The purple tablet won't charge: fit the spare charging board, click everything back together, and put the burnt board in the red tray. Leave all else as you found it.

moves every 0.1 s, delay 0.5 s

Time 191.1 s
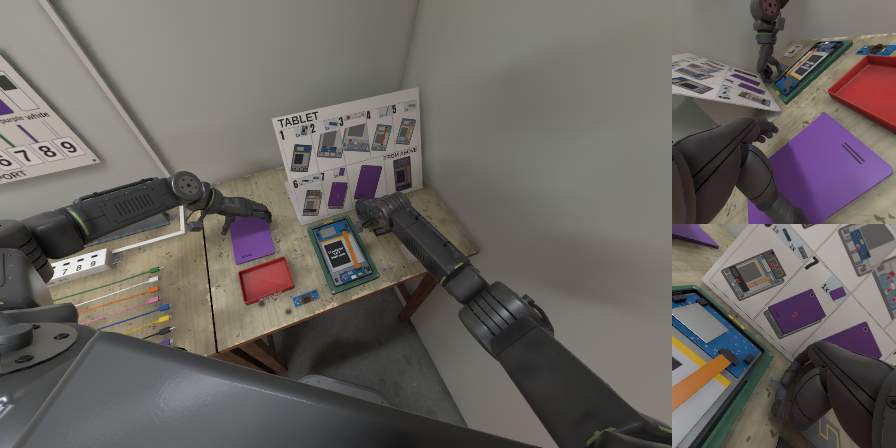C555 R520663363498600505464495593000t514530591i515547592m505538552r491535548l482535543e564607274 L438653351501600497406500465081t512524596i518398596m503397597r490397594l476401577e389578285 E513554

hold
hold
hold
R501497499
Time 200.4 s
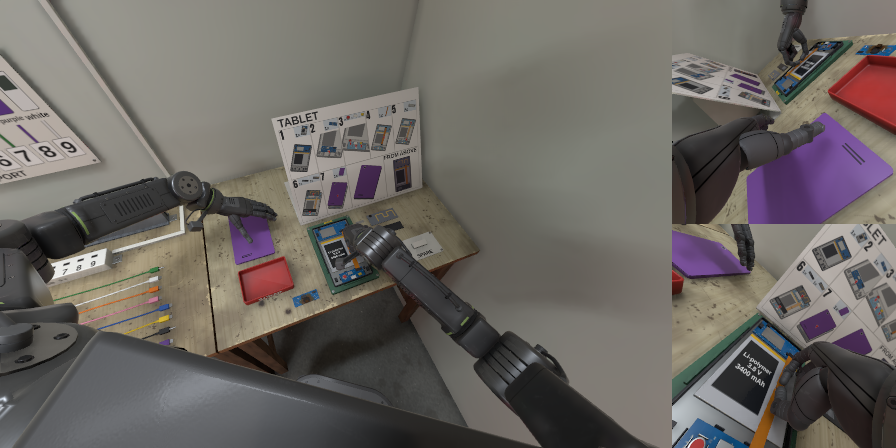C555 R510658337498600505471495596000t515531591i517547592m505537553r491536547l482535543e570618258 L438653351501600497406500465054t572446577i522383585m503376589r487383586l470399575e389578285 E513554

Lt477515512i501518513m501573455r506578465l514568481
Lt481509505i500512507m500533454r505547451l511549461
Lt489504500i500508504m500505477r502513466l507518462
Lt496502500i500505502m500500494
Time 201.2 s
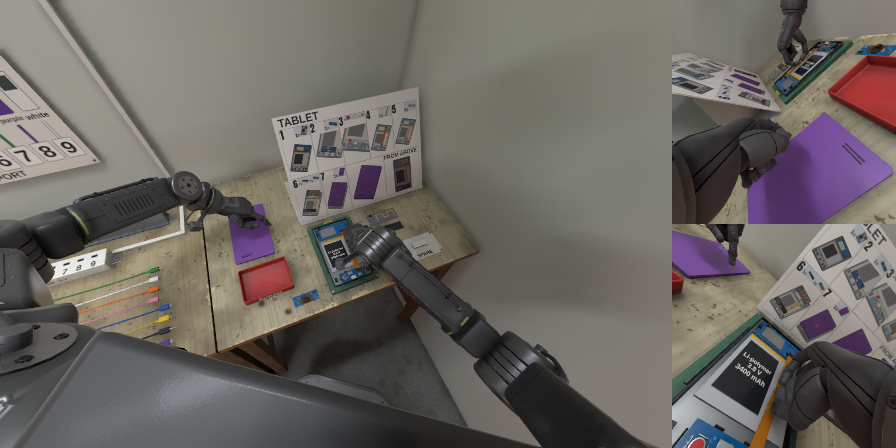C555 R510658337498600505471495596000t515531591i517547592m505537553r491536547l482535543e570618258 L438653351501600497406500465000t528432579i524404601m504467558r492469555l481469552e389578285 E513554

L523486472503496496500
L534491460503494495500
L541496452504493493500
L547499452505492492500
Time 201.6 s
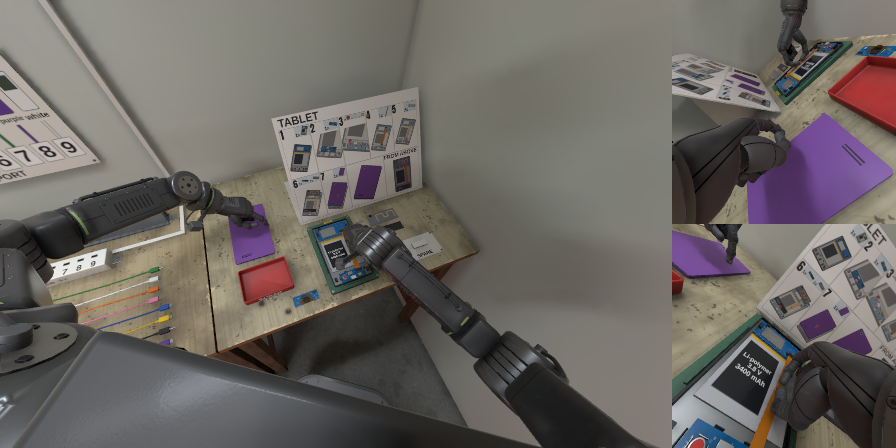C555 R510658337498600505471495596000t515531591i517547592m505537553r491536547l482535543e570618258 L439652351501600498406500465000t527434580i524408602m504466554r492468550l481469546e389578285 E513554

L554502456505493491500
Rt503509494 L560504467506493489500
L565508479506493488500
L567511490506493488500
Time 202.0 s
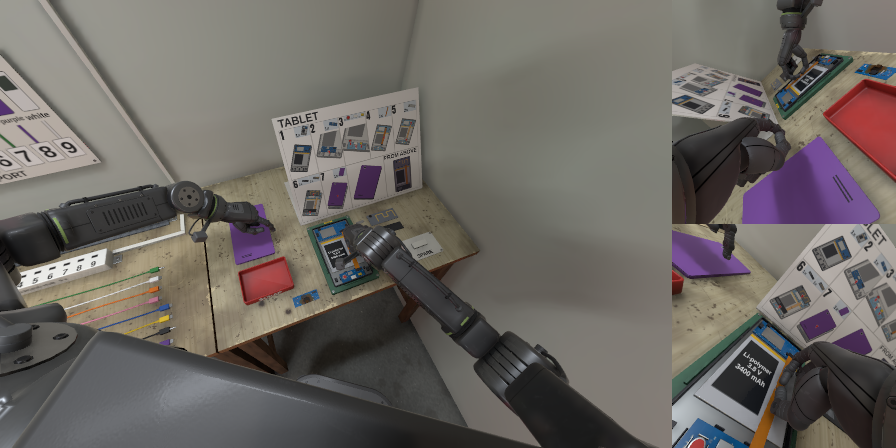C555 R510658337498600505471495596000t515531591i517547592m505537553r491536547l482535543e570618258 L446649342504600501408504460000t527435579i524408602m504466554r492468550l481469546e385573281 E513554

L566513498506493489500
L556516502506494490500
L541519503505495493500
L526521502
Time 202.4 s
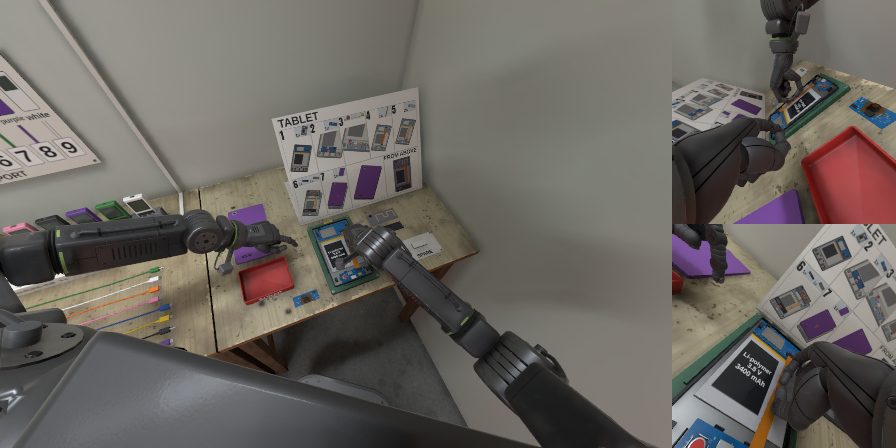C555 R510658337498600505471495596000t515531591i517547592m505537553r491536547l482535543e570618258 L464650330513599508413516453000t527435579i524408602m504466554r492468550l481469546e383574278 E513554

L513520501502498498500
L505518500
L501516500
L500513499
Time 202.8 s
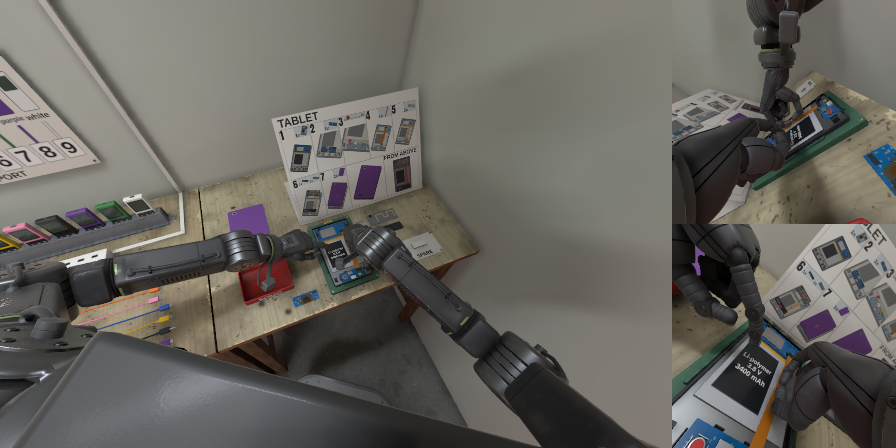C555 R510658337498600505471495596000t516531591i517547592m505537553r491536547l482535543e570618258 L485655329525596515419529449000t527435579i524408602m504466554r492468550l481469546e392592278 E513554

hold
Li500504502
Li500506503
hold
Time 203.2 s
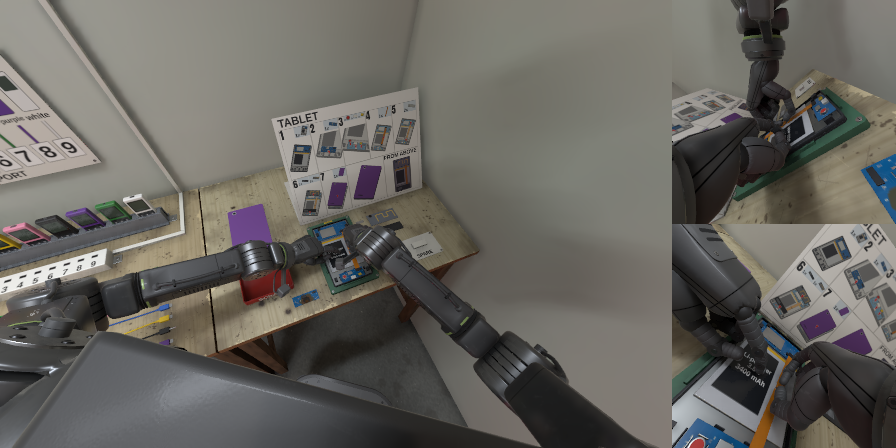C555 R510658337498600505471495596000t516531591i517547592m505537553r491536547l482535543e570618258 L489661330527595518421532448000t527435579i524408601m504466554r492468550l481469546e398601276 E513554

hold
L500509500i500507504
L499512500i500508504
L499512499t500500501i500507503
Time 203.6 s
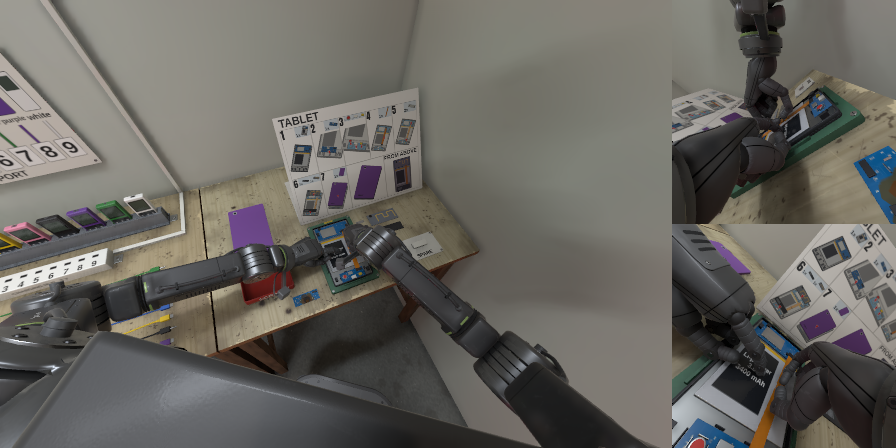C555 R510658337498600505471495596000t516531590i517547592m505537553r491536547l482535543e570618258 L490663330529594519422535448000t527435579i524403600m504466554r492468550l481469546e399602275 E513554

R499500499500500500500 Li500509504
hold
L501510500t500503504
Li499512505
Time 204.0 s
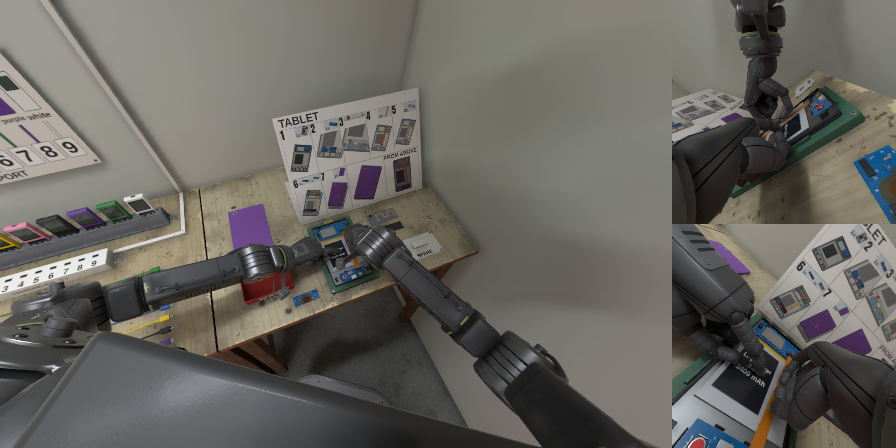C555 R511658338499600505471495596000t516531590i517547593m505537553r491536547l482535543e570618259 L489663330530593519422536448000t527434578i525402600m504466554r492468550l481469546e399602275 E513554

Lt500504505i499514506
Lt500505506i499515506
Li499515506
Rt503509495i501490494 Lt500505506i499517506
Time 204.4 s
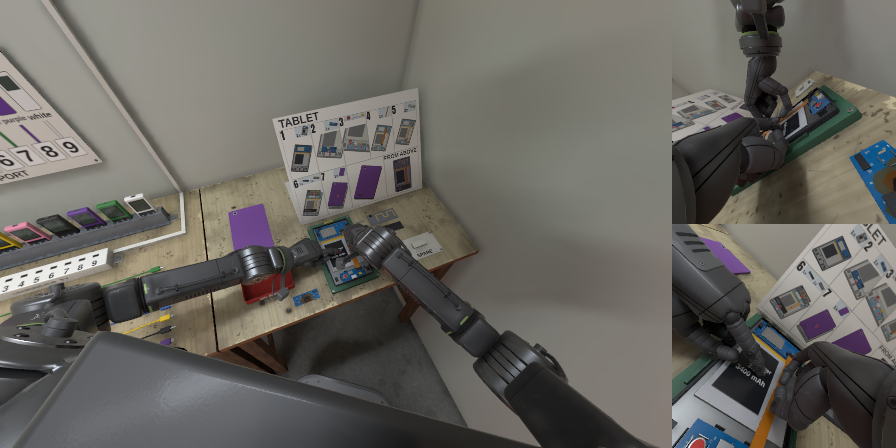C555 R511658338499600505471495596000t516531590i517547593m505537553r491536547l482535543e570618259 L489664330531593519422537449000t527432576i525400599m504466554r492468550l481469546e399602275 E513554

R500499499t503514492i502486491 Lt500506507i499517506
R499498499i502486490 Li499518506
R499496499t503515491i502485490 Li499519506
R500495499i503485490 Lt501506507i498519506
R501494499 Li498520506
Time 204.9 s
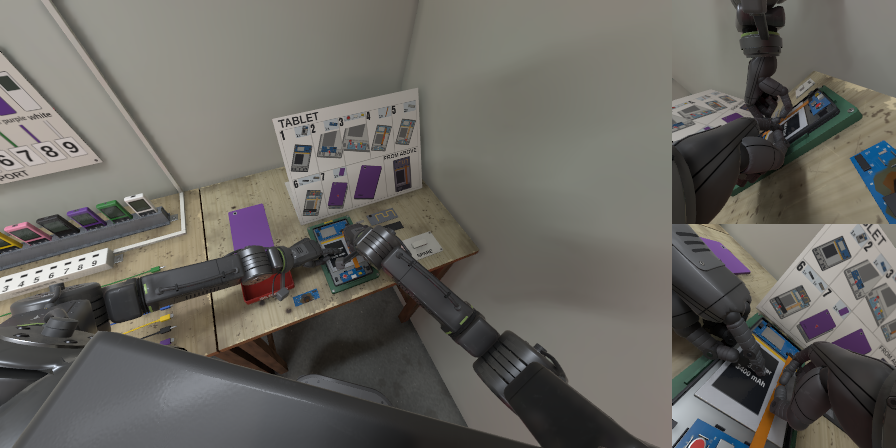C555 R511658338499600505471495596000t516531590i517547593m505537553r491536547l482535543e570618259 L489663330531593520423537449000t527433577i525401599m504466554r492468550l481469546e399602275 E513554

R500493499 Li498521506
R500493500 Lt500506507i498522506
R501496500 Li498522506
R501497501 Li498523506
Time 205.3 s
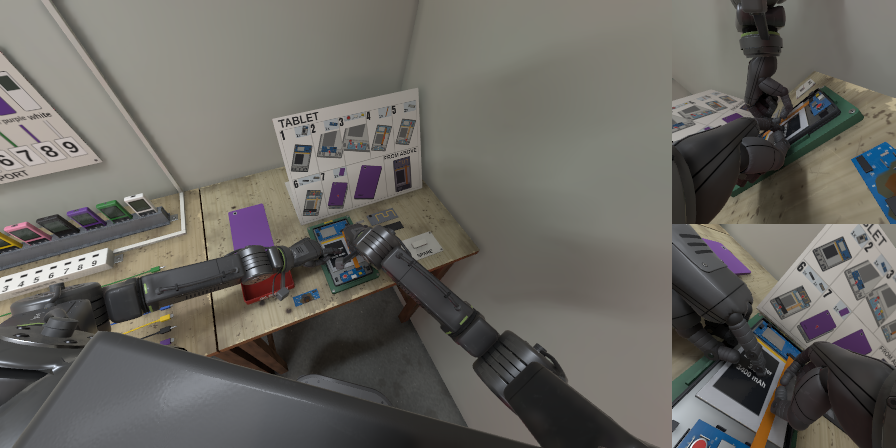C555 R510658337499600504471495596000t515532591i515547593m505537553r491536547l482535543e570618259 L490663330532593519423537449000t527434578i525403600m504466554r492468550l481469546e399602275 E513554

Li498524506
Rt502513492i504484488
Li498525506
Lt501506506i497525506
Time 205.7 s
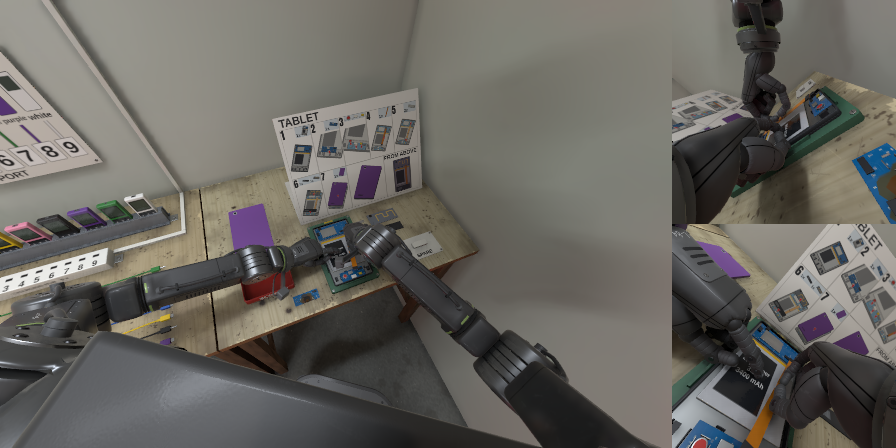C555 R510656338499600505471495596000t517532590i515548594m505537553r491536547l482535543e570618259 L490663331531593519423537448000t527434579i525404600m504466554r492468550l481469546e399602276 E513554

Li497526506
hold
Li497527506
Li497528505
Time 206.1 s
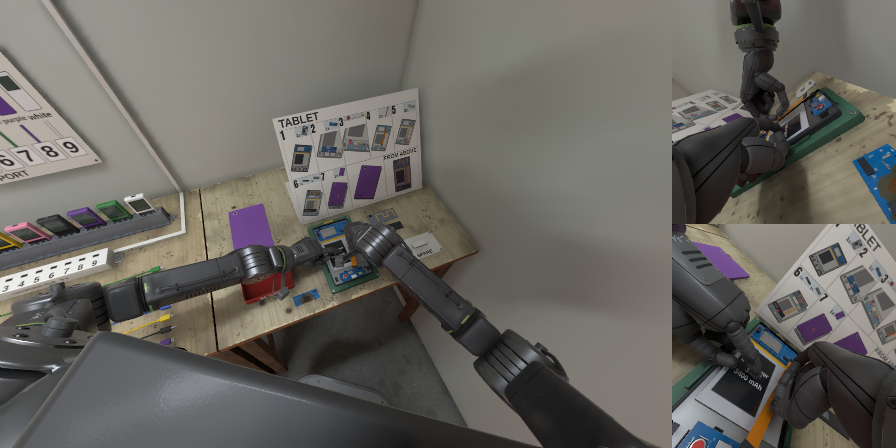C555 R510655338499600505471495596000t517532590i515547594m505537553r491536547l482535543e570618259 L490663330531593519423537448000t527434579i525404600m504466554r492468550l481469546e399602276 E513554

Rt501513493
Li497529505
hold
Li497528505
hold
Lt501504505i497529505
hold
R501501501 Lt501504504
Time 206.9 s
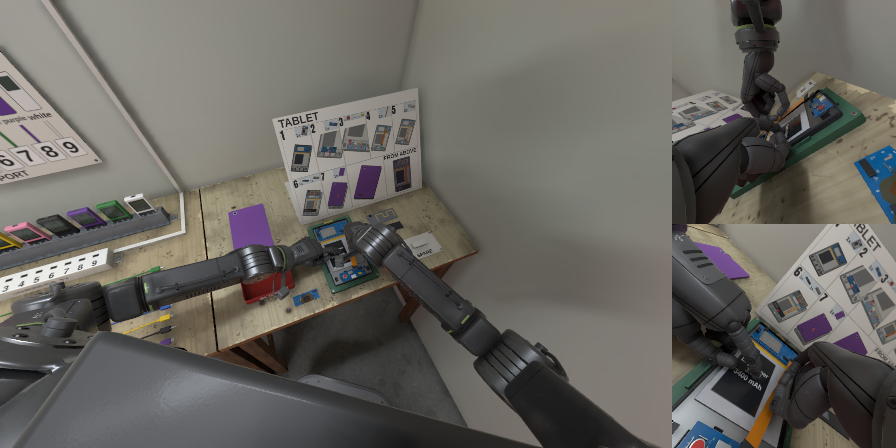C555 R510655338499600505471495596000t517532590i515547594m505537553r491536547l482535543e570618259 L490663331532593520423537449000t527435580i524406601m504466554r492468550l481469546e399602276 E513554

Rt500513493i504484487 Li497530505
R501501502 Lt500503504
Li497529506
Lt500503504
Lt501503503
hold
R501501500500499500500t500512493i504486489 L499512499
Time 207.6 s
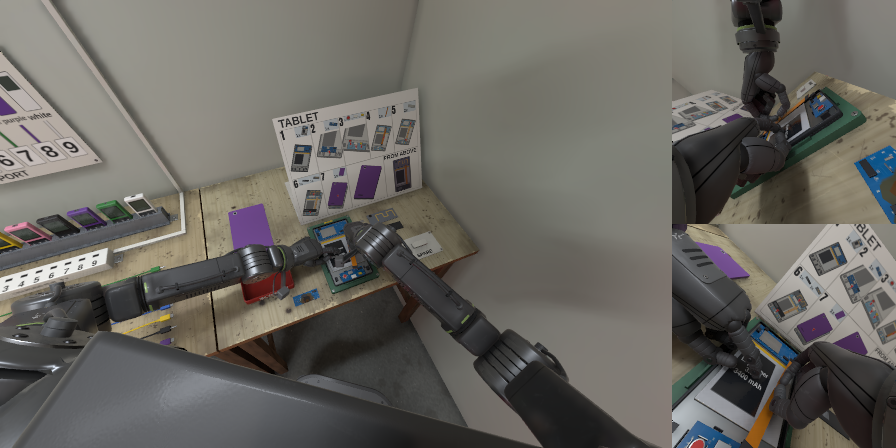C555 R510656338499600505471495596000t517532590i515547594m505537553r491536547l482535543e570618259 L490663331532593519423537448000t527435580i525406601m504466554r492468550l481469546e399602276 E513554

R501501500500498500500t499511494i503486490 L499510499t500502503
R501501500500496500500t499510495i503487491 L499509499
R501501500500494500500t499509495i503488491 L499507499t500502502i496530505
R501501500500494500500 L499506499
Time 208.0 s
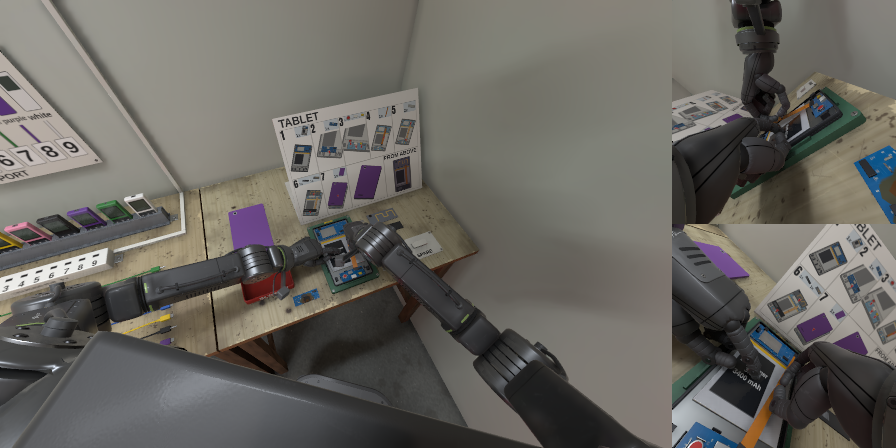C555 R510656338499600505471495596000t517531591i515547593m505537553r491536547l482535543e570617260 L490663331532593520423537449000t527435580i525406601m504466554r492468550l481469546e399602276 E513554

R501501500500494500500 Lt501501500
R501500501500494500500t499508496 Lt501500499i497529504
R500500500500493500500i503489492 Lt500498498
R500501500500493500500 Lt499498498
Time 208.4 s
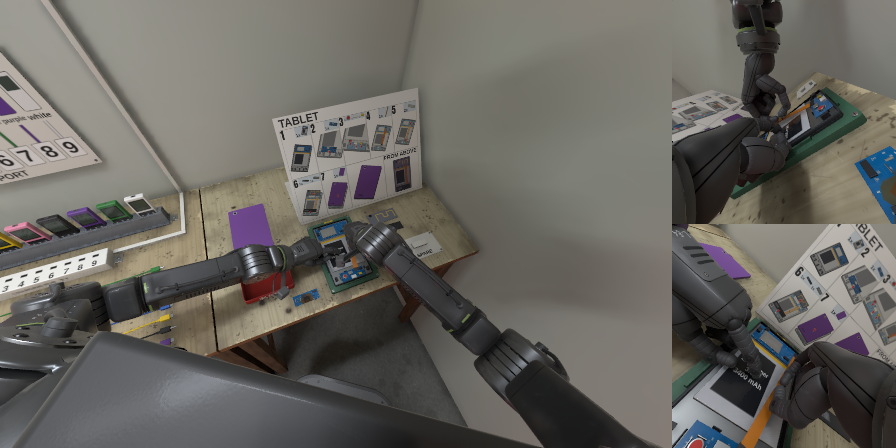C555 R510656338499600505468495595000t517531591i515547593m505537553r491536547l482535543e571617260 L490662330531593519423537448000t527436582i525407602m504466554r492468550l481469546e399602275 E513554

R500501500500493500500t498508496 Lt499498498i497527503
R501502500500494500500
R501504500500496500500 Li498526503
R500505499500497500500
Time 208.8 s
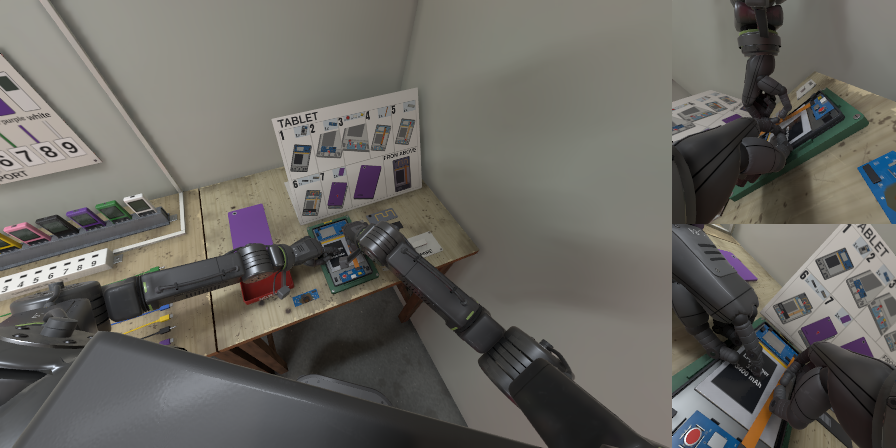C555 R510656338498600505462495593000t517531591i515547593m505537553r491536547l482535543e572616260 L490662330531593519422536448000t528437582i524409602m504466554r492468550l481469546e399602275 E513554

R500504500
hold
Li497525504
hold
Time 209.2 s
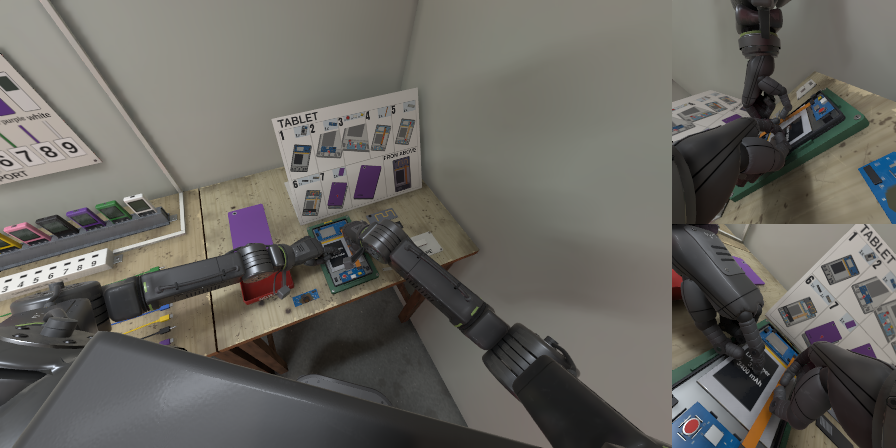C555 R510657338498600504455495589000t516531591i515547592m505537553r491536547l482535543e573615261 L490662330530593519422536448000t527435580i524410602m504466554r492468550l481469546e399602275 E513554

hold
Li498524504
hold
hold
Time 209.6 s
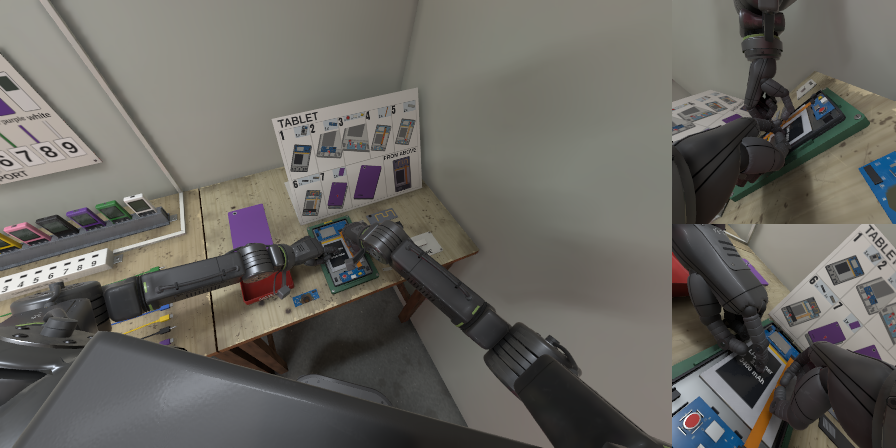C555 R510658338498600504453495588000t516531591i515547592m505537553r491536547l482535543e573615261 L490662330530593519422536448000t527435580i524409602m504466554r492468550l481469546e399602275 E513554

hold
Li498524504
hold
Li498523504
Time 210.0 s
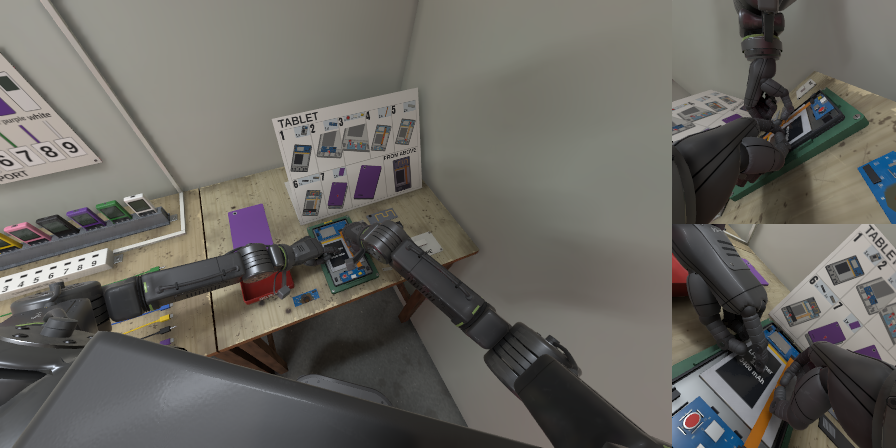C555 R510658338498600504453495588000t516531591i515547592m505537553r491536547l482535543e574615261 L490662330530593519422536448000t527435580i524409602m504466554r492468550l481469546e399602275 E513554

R500500499500501500500
R500500499500502500500
hold
R500500500500502500500
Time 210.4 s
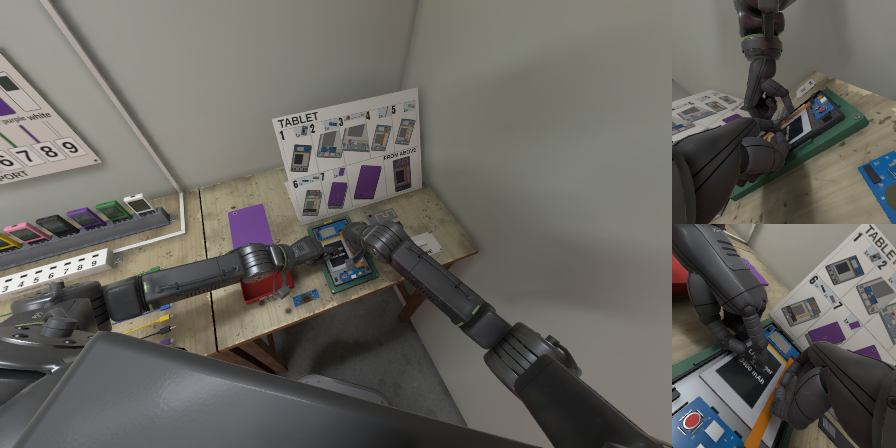C555 R510658338498600504453495588000t516531591i515547592m505537553r491536547l482535543e574615261 L490662330530593519422536448000t527435580i524409602m504466554r492468550l481469546e399602275 E513554

R500500500500502500500
R500500500500503500500 Li497522505
hold
hold
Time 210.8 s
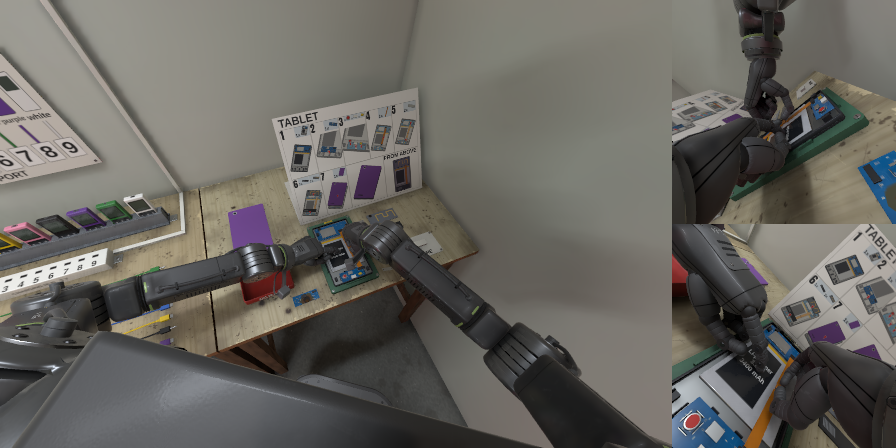C555 R510658338498600504454496589000t516531591i515547592m505537553r491536547l482535543e573615261 L490662330530593519422536448000t527435580i524409602m504466554r492468550l481469546e399602275 E513554

R500500499500501500500
Li498522505
Ri502490493 Li498523504
Rt499504498i501495497
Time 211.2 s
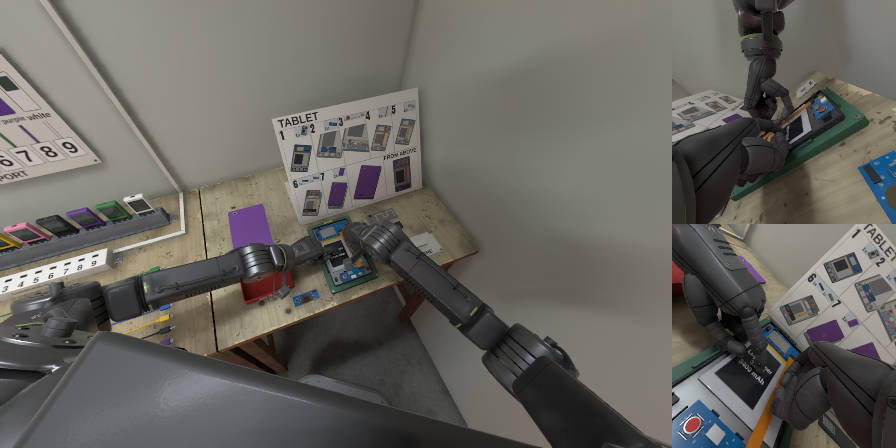C555 R510658338498600504456496590000t516531591i515547592m505537553r491536547l482535543e573616261 L490662330530593519422536448000t527435580i524408602m504466554r492468550l481469546e399602275 E513554

Rt500499500i499500500
Ri498501500 Li498522504
Rt501498500i499502500
Rt500497500i499504500
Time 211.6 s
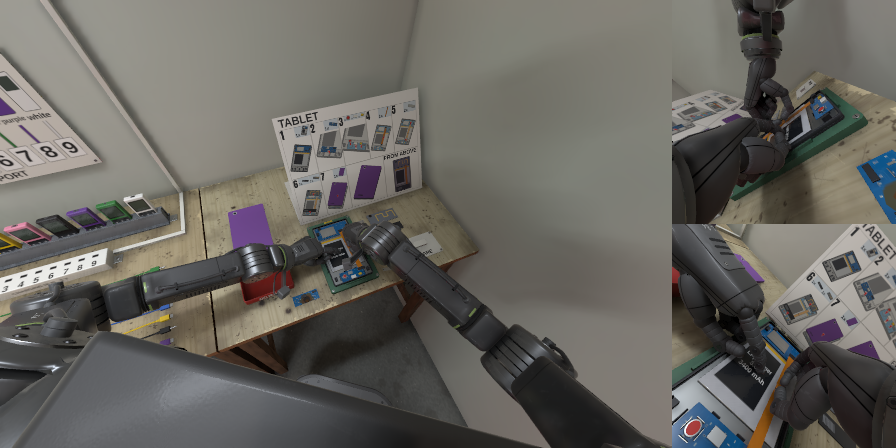C555 R510658338499600504458496591000t516531591i515547592m505537553r491536547l482535543e572616261 L490662330530593519422536448000t527435580i524407602m504466554r492468550l481469546e399602275 E513554

Rt499497500i499505500m500499504r500500503l500500502
Rt499498499m500499506r500498505l500499503
Rm500499507r500499503l501498505
Rm500500505r500498505l500499503
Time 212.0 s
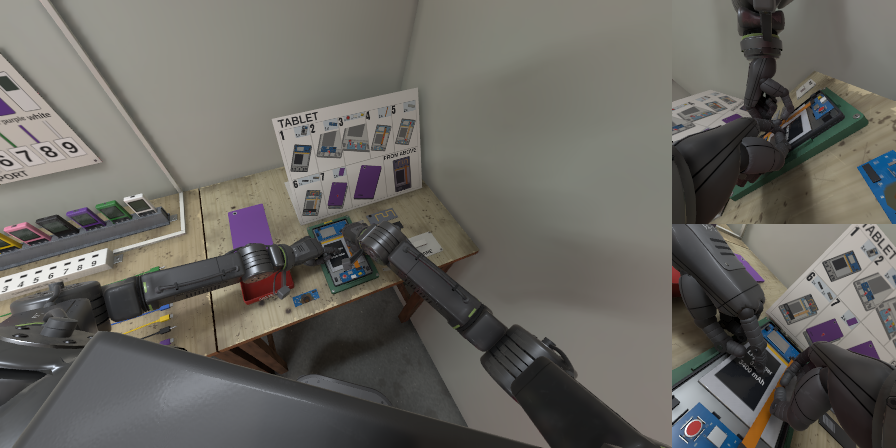C555 R510658338499600504458496591000t515530591i515547592m505537553r491536547l482535543e572616260 L490662330530593519422536448000t527435580i524408602m504466554r492468550l481469546e399602275 E513554

Ri500500499m500500504l500500502
Rm500500502l500500501 Li498521504
Rr500500502l500500501
Rl500500501
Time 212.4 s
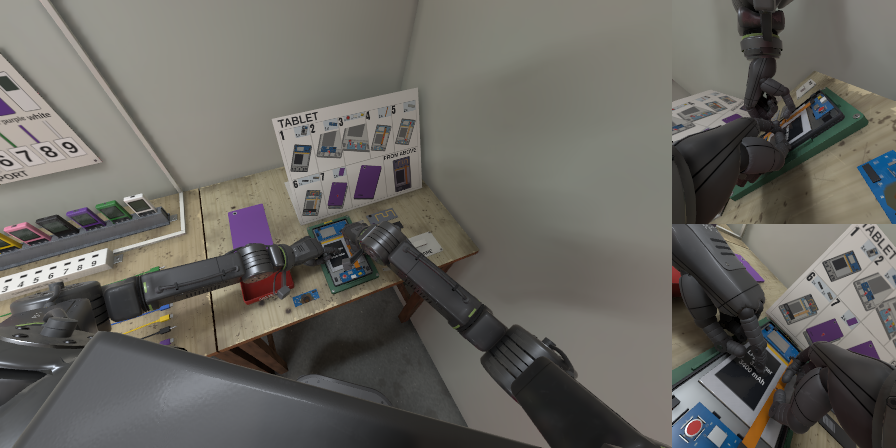C555 R510658338498600504458496591004t515527591i515552592m505536557r491535551l482534545e572616260 L490662330530593519422536448000t527435580i524408602m504466554r492468550l481469546e399602275 E513554

hold
Rl501500501
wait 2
Rl500499501
hold
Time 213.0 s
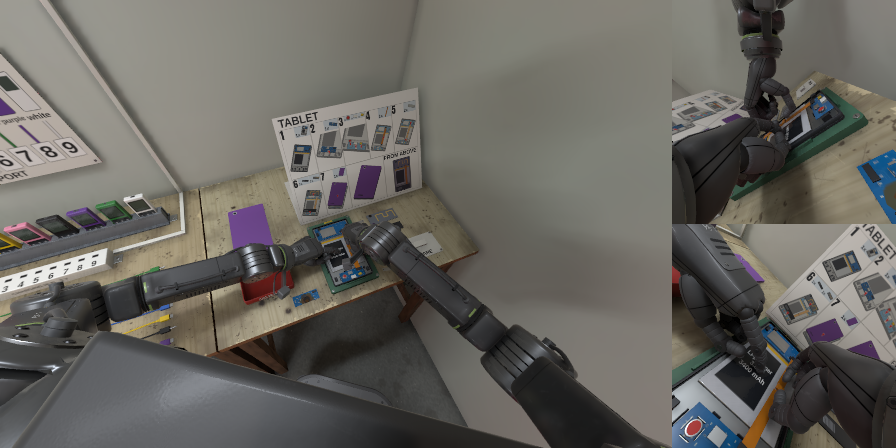C555 R510658338498600504458496591005t515527590i515552591m506536562r491534556l482534549e572616260 L490662330530593519422536448000t527435580i524408602m504466554r492468550l481469546e399602275 E513554

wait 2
R500500499500501500500t500497500i500503500
R500500499500502500500
R500500499500503500500
R500500499500504500500
R500500500500504500500
R500499500500504500500
R501499500500504500500
R501500500500504500500
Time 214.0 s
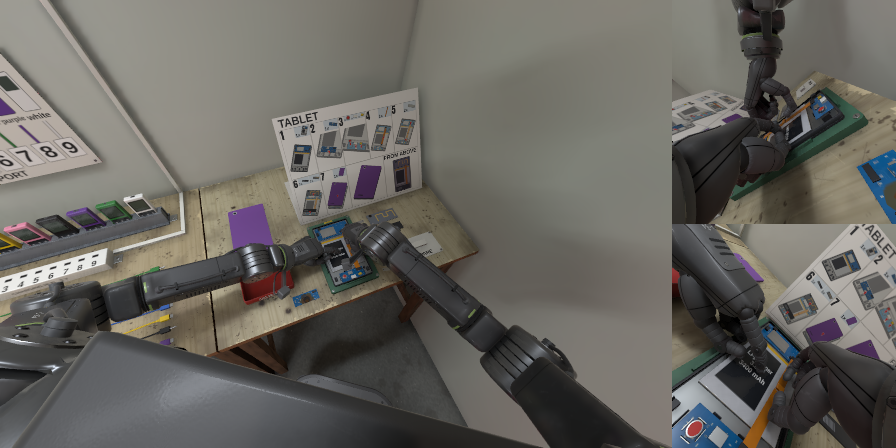C555 R510658337499600504459496591008t515524590i515555591m506536562r491534556l482533550e572616260 L490662330530593519422536448000t527435580i524408602m504466554r492468550l481469546e399602275 E513554

R501500499500504500500 Li499522504
R501500499499504500500
R500500499499504500500
R500500500500504500500
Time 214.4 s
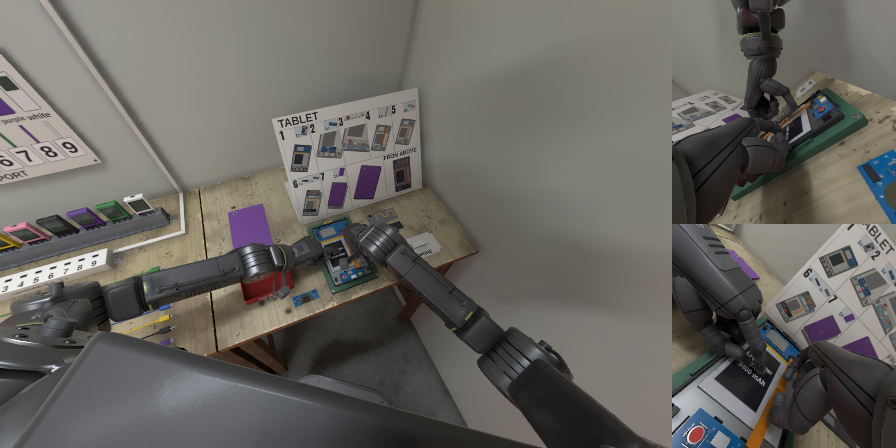C555 R510658337499600504463496593009t515524590i515555591m506536562r491534556l482533550e571617260 L490662330530593519422536448000t527435580i524408602m504466554r492468550l481469546e399602275 E513554

Li498521504
hold
hold
hold
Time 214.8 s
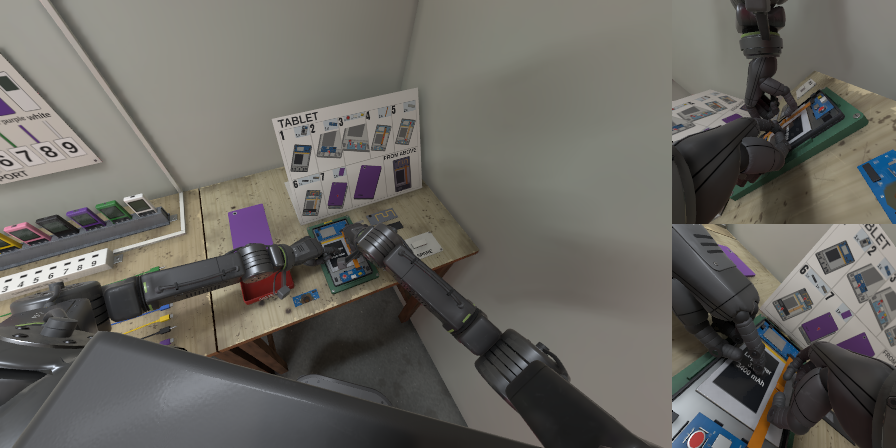C555 R510658337499600504467496594009t515524590i515555591m506536562r491534556l482533550e570617259 L490662330530593519422536448000t527435580i525408602m504466554r492468550l481469546e399602275 E513554

R500501499
R500502499 Li497521504
R500503499
hold
R501502500 Li498521505
hold
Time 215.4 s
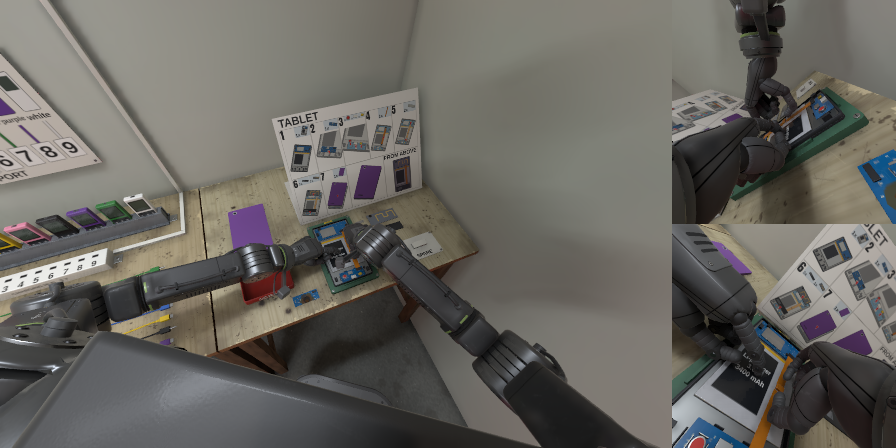C555 R510658337499600504470496595009t515524590i515555591m506536562r491534556l482533550e569618259 L490662330530593519422536448000t527435580i525408602m504466554r492468550l481469546e399602275 E513554

R501500500500499500500
Li498522505
R500500500500498500500
R500500499500498500500
